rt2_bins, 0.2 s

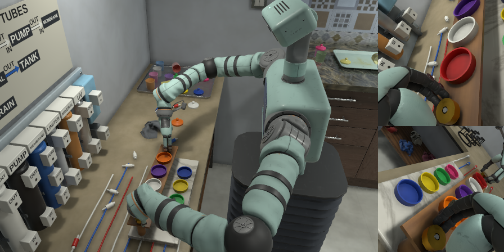R 430 -18 955, 0 -1 -100, -19 98 -1, 36, tips 12 15 105, 20 63 105, 5 63 105. L 431 338 954, -1 2 -100, -69 72 2, 36, tips 13 -15 104, 20 -63 105, 5 -63 105. Base. Camera 173 883 1727, 15 -79 -59, -98 -19 0

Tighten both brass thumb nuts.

0 128 128 128 128 128 199 140 128 128 128 128 128 128 128 128 128 127 127 128 129 129 198 142 128 128 128 128 128 128 128 128 128 128 128 128
